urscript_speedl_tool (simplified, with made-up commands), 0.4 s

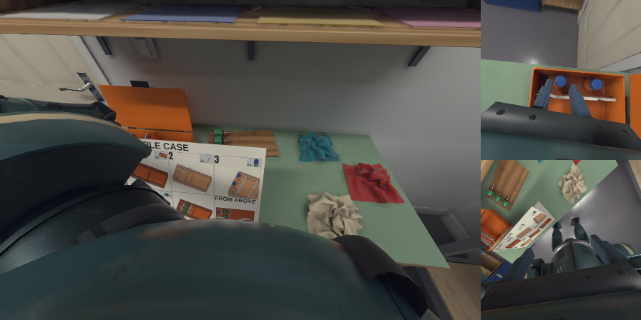R 128 -29 148, 0 100 0, 82 0 -57, 110. L -571 492 490, -50 86 11, 23 1 97, 33. Base. Head 35 50. Camera 573, 0 77 64, 100 0 0

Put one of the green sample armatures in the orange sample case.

right: speedl(in_tool([0.000, 0.000, 0.000, 0.00, 0.00, 0.00]), a=5)
right: rq_move(0)
left: speedl(in_tool([-0.043, 0.049, -0.092, 0.03, -0.23, -0.04]), a=5)
left: rq_move(171)
set_base([0.000, 0.000, 0.000])
set_head([0.00, 0.00])
